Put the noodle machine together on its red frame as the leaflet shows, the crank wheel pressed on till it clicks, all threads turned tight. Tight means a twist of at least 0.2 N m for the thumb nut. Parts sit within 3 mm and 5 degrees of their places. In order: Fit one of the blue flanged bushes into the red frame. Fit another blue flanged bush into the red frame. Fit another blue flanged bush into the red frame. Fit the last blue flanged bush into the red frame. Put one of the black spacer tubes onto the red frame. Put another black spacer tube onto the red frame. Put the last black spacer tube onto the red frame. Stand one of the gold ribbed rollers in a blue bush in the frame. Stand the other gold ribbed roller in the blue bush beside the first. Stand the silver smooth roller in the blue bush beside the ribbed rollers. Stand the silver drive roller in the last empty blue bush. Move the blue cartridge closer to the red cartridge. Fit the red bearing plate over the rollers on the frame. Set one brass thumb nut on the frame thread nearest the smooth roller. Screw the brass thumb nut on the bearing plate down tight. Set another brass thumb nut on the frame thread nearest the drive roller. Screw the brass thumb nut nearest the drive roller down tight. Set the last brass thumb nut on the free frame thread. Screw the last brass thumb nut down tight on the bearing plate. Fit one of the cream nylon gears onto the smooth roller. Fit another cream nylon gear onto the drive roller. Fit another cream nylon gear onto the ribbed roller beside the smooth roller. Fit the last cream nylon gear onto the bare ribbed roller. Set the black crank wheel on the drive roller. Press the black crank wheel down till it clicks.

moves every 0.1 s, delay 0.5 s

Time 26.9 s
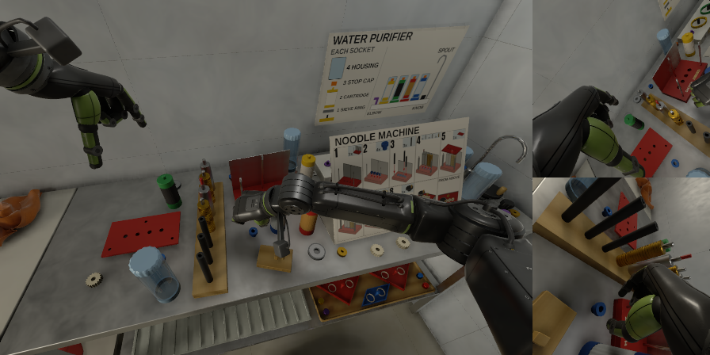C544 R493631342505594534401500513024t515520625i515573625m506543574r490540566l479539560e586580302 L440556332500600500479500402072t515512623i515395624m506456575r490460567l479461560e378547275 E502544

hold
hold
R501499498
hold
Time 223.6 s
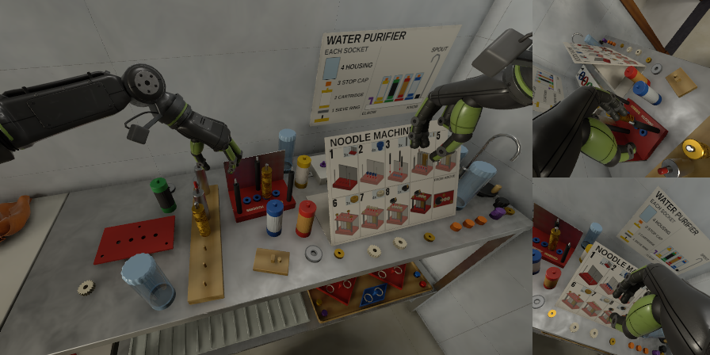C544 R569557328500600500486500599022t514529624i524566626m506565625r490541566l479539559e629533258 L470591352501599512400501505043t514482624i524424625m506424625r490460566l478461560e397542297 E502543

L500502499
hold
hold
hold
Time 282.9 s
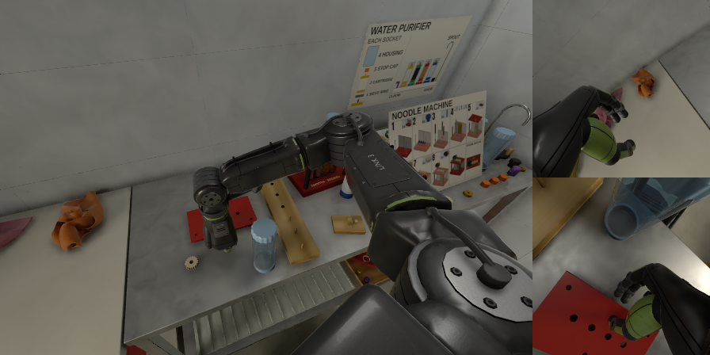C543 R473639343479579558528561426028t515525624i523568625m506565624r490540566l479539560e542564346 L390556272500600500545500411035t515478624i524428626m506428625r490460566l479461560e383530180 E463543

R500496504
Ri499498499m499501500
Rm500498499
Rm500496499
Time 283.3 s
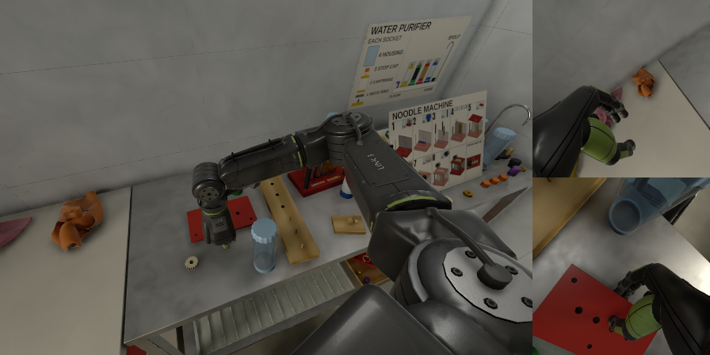C543 R472638347479579557528561426031t515525624i524570626m506570626r490540566l479539560e542564346 L390556272500600500545500411035t515478624i524428626m506428625r490460566l479461560e383530179 E463543

hold
R501498499t500504500i500499500m500495500
Ri500501500m500495500
Rt500504500m500495500
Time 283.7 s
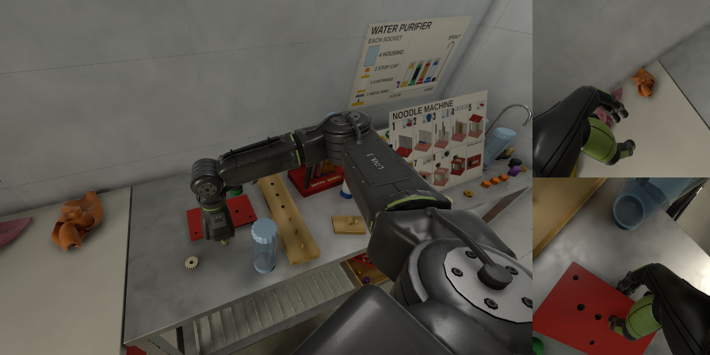C543 R471637348479579558527562426033t515525624i524570626m506573626r490540566l479539560e541563345 L391556272500600500545500411035t515478624i524428626m506428625r490460566l479461560e383530179 E463543

Rt500504500m500499500
Rt500504500
Rt500504500m500500499
Rt500504500
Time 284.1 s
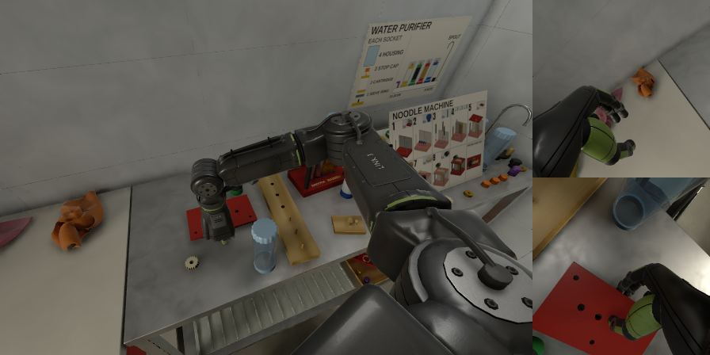C543 R471637348479579558527562426029t515525624i524570625m506569625r490540566l479539560e541563345 L391556272500600500545500411035t515478624i524428626m506428625r490460566l479461560e383530179 E463543

Rt500504500
hold
Rt500503500
Rt500503500
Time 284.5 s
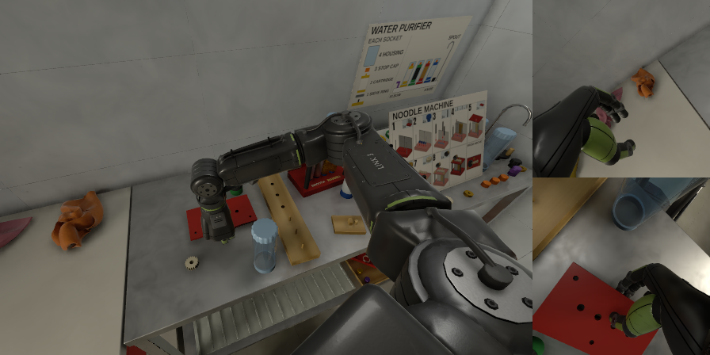C543 R471637348479579558527562426024t515531624i524571625m506567626r490540566l479539560e541563345 L391556272500600500545500411035t515478624i524428626m506428625r490460566l479461560e383530179 E463543

Rt500503500
Rt500503500
Rt500503500
Rt500503500
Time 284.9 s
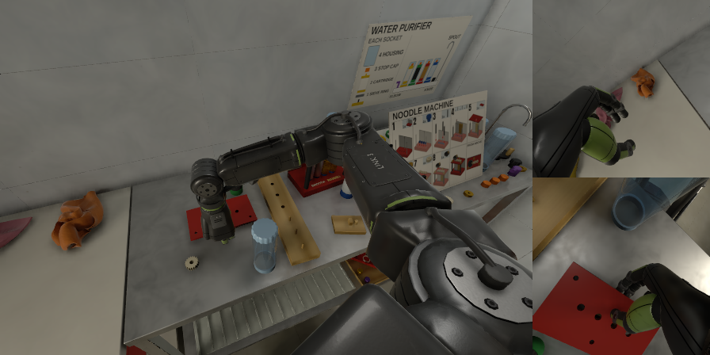C543 R471637348479579558527562426019t515536624i524571625m506568626r490540566l479539560e541563345 L391556272500600500545500411035t515478624i524428626m506428625r490460566l479461560e383530179 E463543

Rt500499500
Rt500504498i500497500m500496499r500500499l500500499
Rt501509496i500495499m500494498r500500497l500500497
Rt501512496i499494499m500493498l501500497
Rt501509497r500500497
Rr500500497l501501498
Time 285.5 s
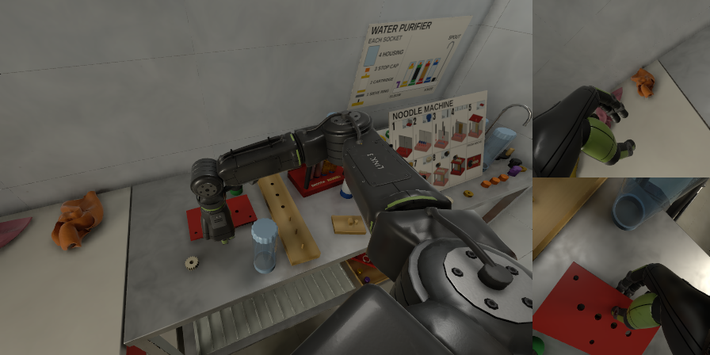C543 R471637348479579558527562426015t515540625i524571625m506568626r490540566l479539560e541563345 L391556272500600500545500411035t515478624i524428626m506428625r490460566l479461560e383530179 E463543

Ri500495499m499494497l500500498
Rr500500497l500500498
R501498500l500500498
R501496500m500494498r500501497l500501498
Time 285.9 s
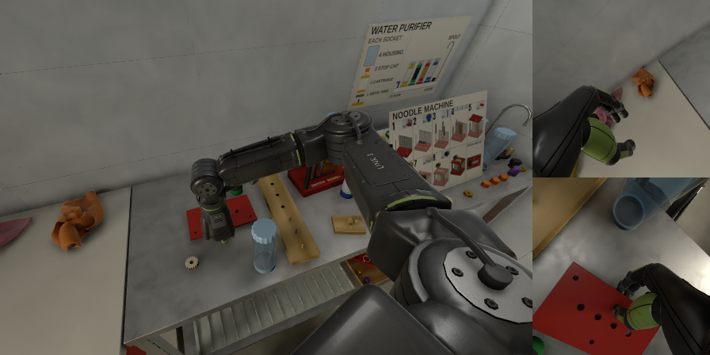C543 R471637348479578558527562426010t515543623i523569625m507566625r490540563l479539557e541563345 L391556272500600500545500411035t515478624i524428626m506428625r490460566l479461560e383530179 E463543

R501494500
R501492500r500501498l500501498
R501491500
R501490501m500494498r499501499
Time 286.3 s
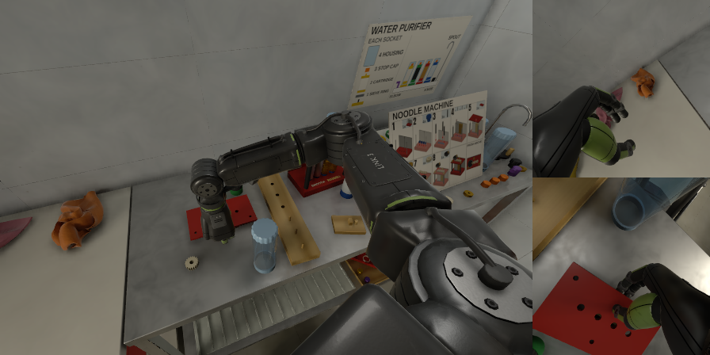C543 R471637348479578558527562427010t515543623i524569625m506566625r490540560l479540554e541563345 L391556272500600500545500411035t515478624i524428626m506428625r490460566l479461560e383530179 E463543

R500489501r499501499l500501499
R500489501
R500490501t500506498r500501499
R500490502m500494498
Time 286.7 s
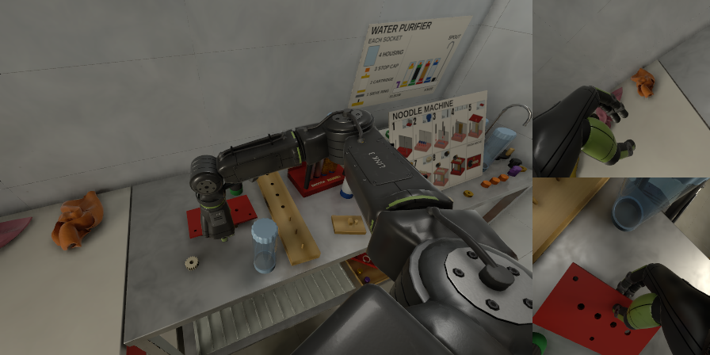C543 R471634349479578558527562426008t515544623i524567625m506565625r490541557l478541552e542562345 L391556272500600500545500411035t515478624i524428626m506428625r490460566l479461560e383530179 E463543

R500489503e498493500
R500489504i500498500e499492501
R499488504499500500500
R499489505497500499500m499494498
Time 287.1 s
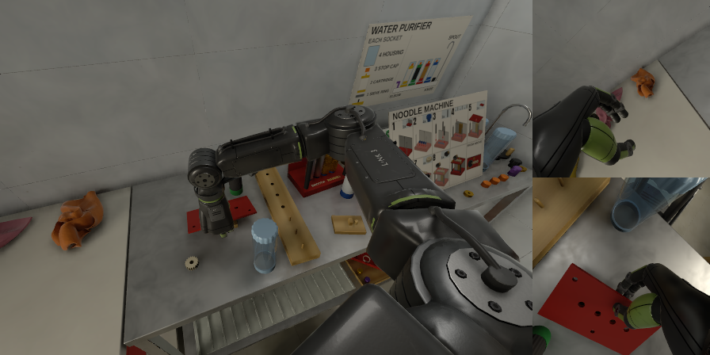C543 R471630349479579558527562426005t516545622i523565624m506564625r490542556l478542551e542560346 L391556272500600500545500411035t515478624i524428626m506428625r490460566l479461560e383530179 E463543

R497485509492500497500
R497489512486500495500t500506498
R496489513483500494500i500498499
R495490514483500494500
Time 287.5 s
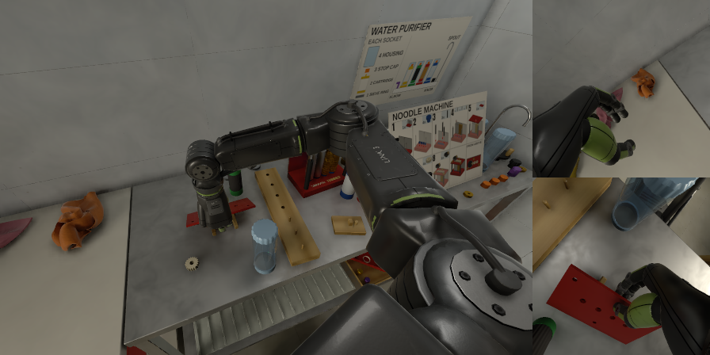C543 R470626351479579558527562426004t515546622i523565624m507564625r490543556l478542551e542557346 L391555272500600500545500411035t515478624i524428626m506428625r490460566l479461560e383529179 E463543

R495491514484500493500m500494497
R495492514484500493500
R496493514483500494500t501506498
R496494514484500495500m500494498
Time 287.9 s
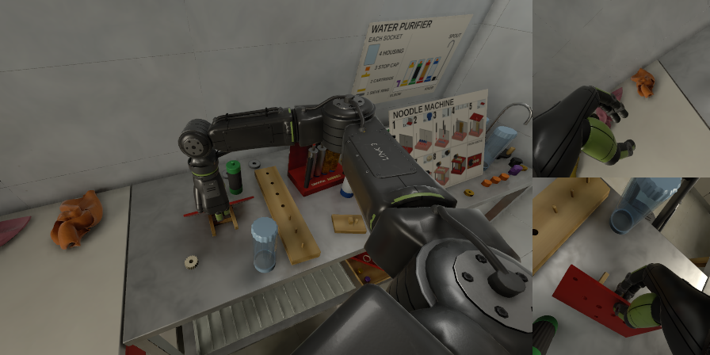C543 R469621355483588545530548418003t515546622i523564625m506563625r490543556l478542551e539556346 L391554272500600500545500411035t515478624i524428626m506428625r490460566l479461560e383529179 E463543

R497499510491500497500
R499504505
R501507503
R502509503t500506498e493502498
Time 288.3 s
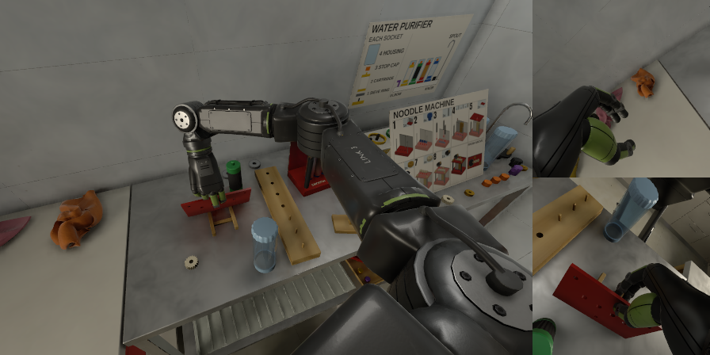C543 R467618360492597521534523409003t515546623i524564624m506563624r490543556l478542551e528557344 L391555272500600500545500411035t515478624i524428626m506428625r490460566l479461560e383529179 E463543

R501508503
R501506503
hold
hold
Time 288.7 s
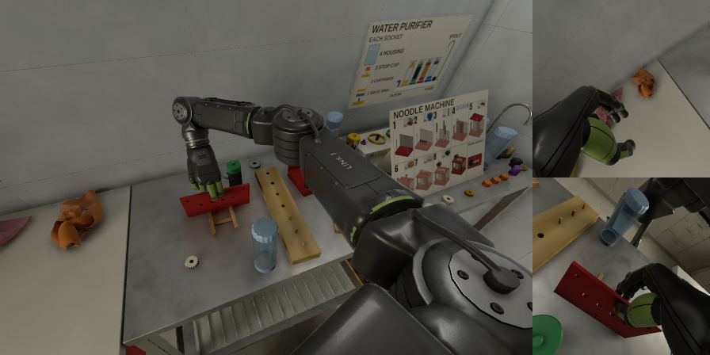C543 R465618363496599509535510407002t516546623i524564624m506562624r490543556l478542551e517559341 L391555272500600500545500411035t515478624i524428626m506428625r490460566l479461560e383529179 E463543

hold
Rt501514494i499494499m499491497r500500501l501499501
Rt503525487i498488496m499486493
Rt503525486m499485493
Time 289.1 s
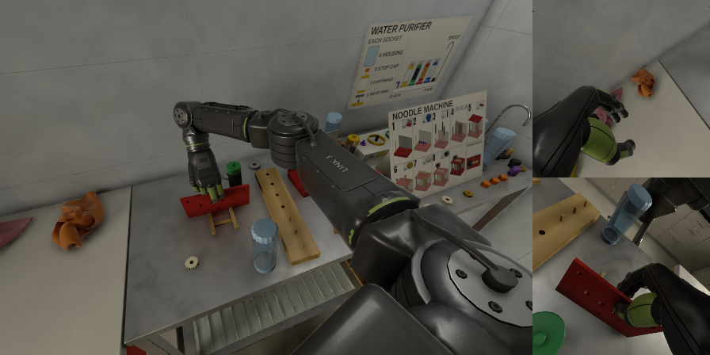C543 R465621364496599509535510407002t515546623i524564624m506562624r490543556l478542551e515561340 L391556272500600500545500411035t515478624i524428626m506428625r490460566l479461560e383530179 E463543

Ri498488496r500501499l500500499
Rm499485493l500501499
Rt503524487
R502500501
R502493501
R502482501
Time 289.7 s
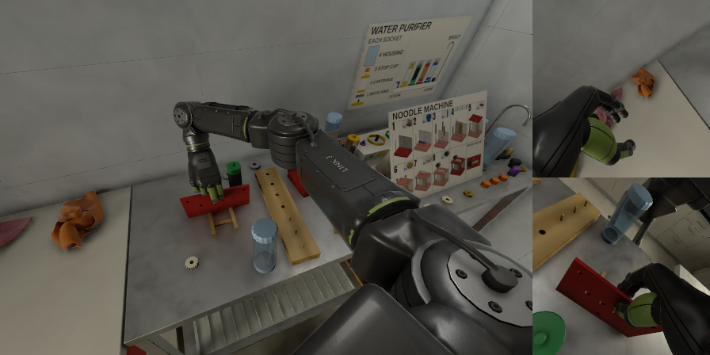C543 R465621364496599510535510407000t515548622i523563624m506562624r490543556l478542551e515561340 L391556272500600500545500411035t515478624i524428626m506428625r490460566l479461560e383530179 E463543

R502465498502500500500
R504453495504499501500
R505449493507499503500e520470506
R505450493509498503500
R506451493511498503500
R506450493512497504500e520469500
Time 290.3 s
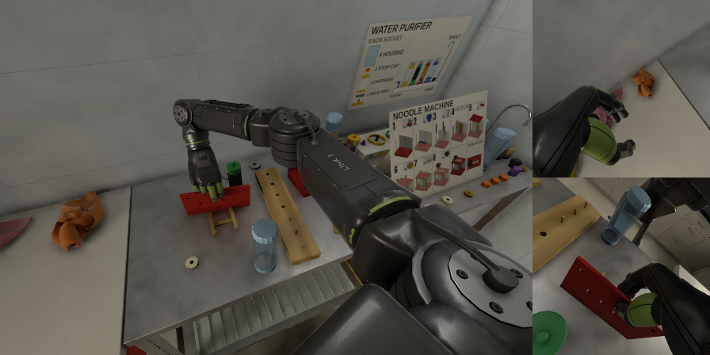C543 R465618364496599510535511407000t516547622i523564624m505561624r490543556l478542551e516559340 L391556272500600500545500411035t515478624i524428626m506428625r490460566l479461560e383530179 E463543

R507453492513497505500e521465498
R508459492514496506500e522470497
R509472493515496507500e524481498
R509484495516496507500e524489499
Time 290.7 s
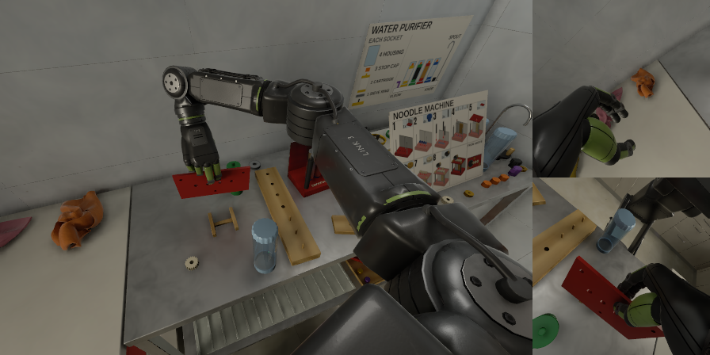C543 R466598362493598519537520409000t516547622i523564624m505561624r490543556l478542551e523548343 L391555271500600500545500411035t515478624i524428626m506428625r490460566l479461560e383530179 E463543

R509494496515496507500t501524487i499487496m500486494
R509498497514497506500
R509500499515497507500
R510500500515496508500
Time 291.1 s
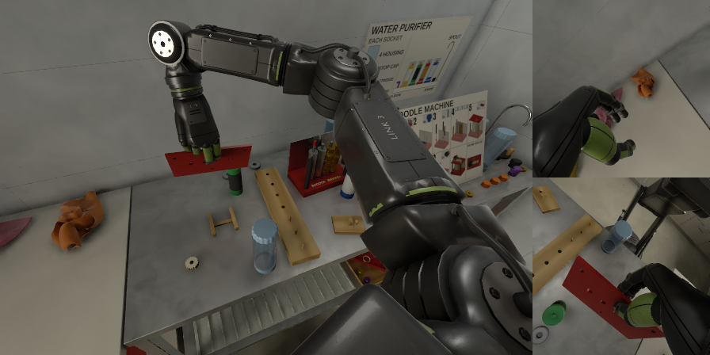C543 R469579360485591537539540417000t516547623i523564624m505561624r490543556l478542551e533534343 L391556272500600500545500411035t515478624i524428626m506428625r490460566l479461560e383530179 E463543

R510500500514496508500
R510500501514496507500
R510500503515496507500
R511501504514496508500
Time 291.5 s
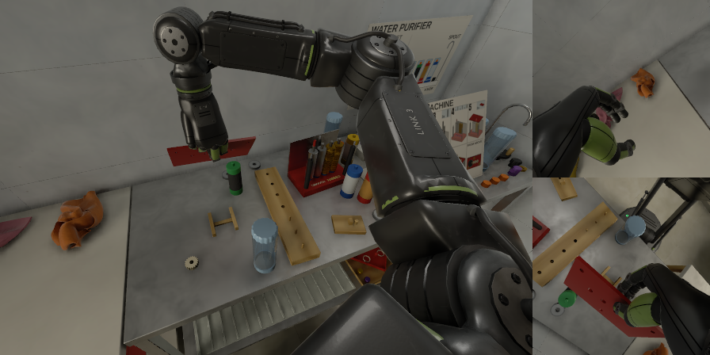C543 R471575359473579556538562431000t516547623i523563624m506561624r490543556l478542551e544531343 L391555272500600500545500411035t515478624i524428626m506428625r490460566l479461560e383530179 E463543

R511501505514496509500
R511501506514496509500
R512500507515496509500
R512501508515496509500
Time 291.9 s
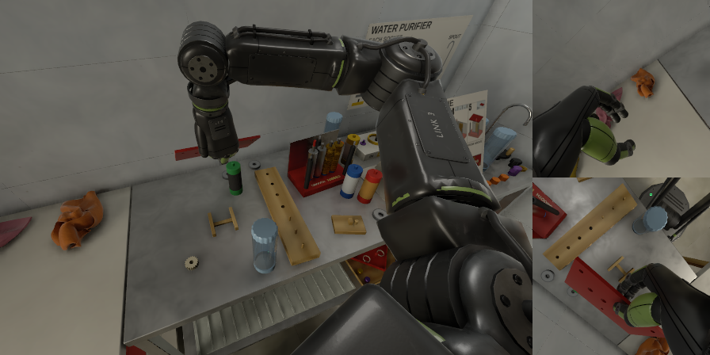C543 R474575360462561569534579449000t516547623i523563624m506561624r490543556l478542551e554533342 L391555272500600500545500411035t515478624i524428626m506428625r490460566l479461560e383530179 E463543

R512501510514497509500
R511501511513497510500
R511500512514496510500
R512500513514496510500
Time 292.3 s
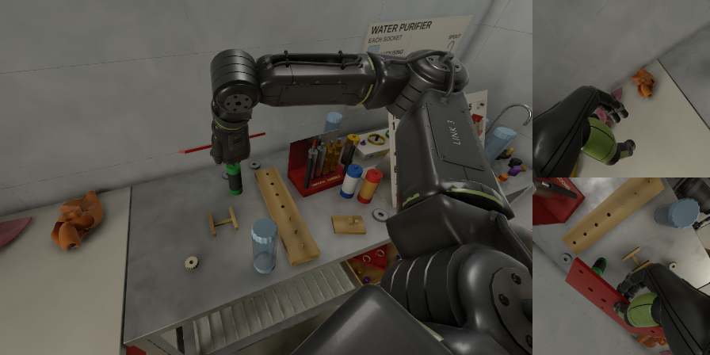C543 R478575363451540578525592469000t515547623i523563624m506561624r490543556l478542551e565537341 L391555272500600500545500411035t515478624i524428626m506428625r490460566l479461560e383530179 E463543

R513501514514496510500
R513501515514496510500
R512500517514496510500
R511500516512496510500
